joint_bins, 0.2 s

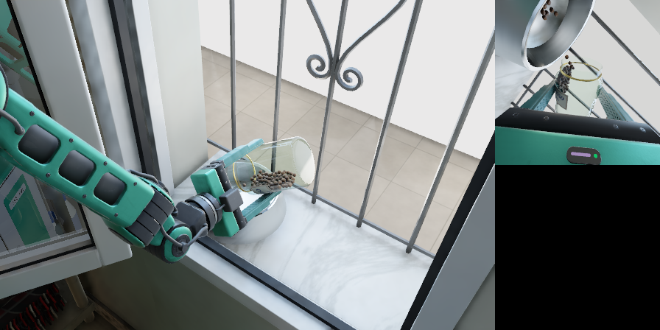R joints -23 35 -33 128 -6 -63 -112, 979 -100 153, 99 -6 -13, 15 55 82, 99. Camera 385 -485 840, 58 42 -69, 59 -80 1

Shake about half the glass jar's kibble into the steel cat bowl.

132 126 123 125 108 133 110 177
